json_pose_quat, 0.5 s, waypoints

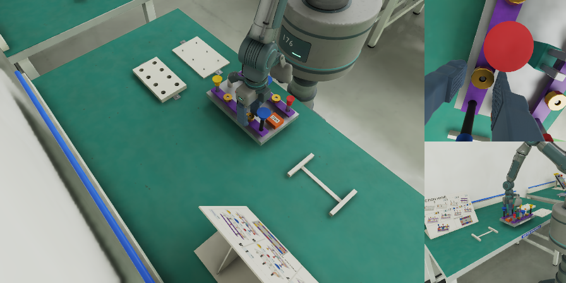R 494 147 901, -6 -1 -100, -99 -9 6, 39. Base. Camera 941 550 1652, -31 -45 -84, -79 61 -3
{"arm": {"position": [0.494, 0.147, 0.901], "rotation": [0.022, 0.739, -0.673, -0.020], "gripper": 0.039}, "base": [0.000, 0.000, 0.000]}

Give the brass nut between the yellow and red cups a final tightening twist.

{"arm": {"position": [0.494, 0.125, 0.987], "rotation": [0.022, 0.764, -0.644, -0.018]}}
